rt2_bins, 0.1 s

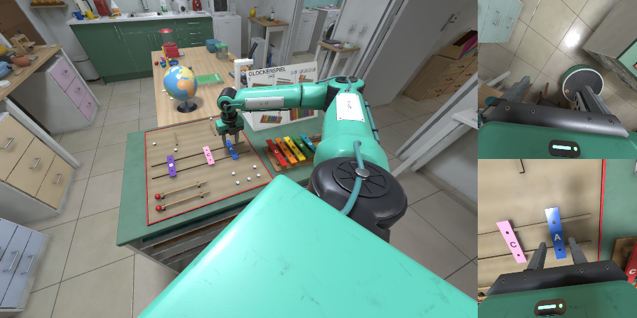R 525 -440 63, -1 0 -100, -42 -91 1, 46. L 442 446 318, 0 0 -100, 0 -100 0, 110. Base. Head -46 48. Camera 109 -57 579, 46 -48 -75, -72 -69 0

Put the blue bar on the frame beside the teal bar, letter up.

0 128 128 128 128 128 128 148 128 128 128 128 128 128 0 128 128 128 128 128
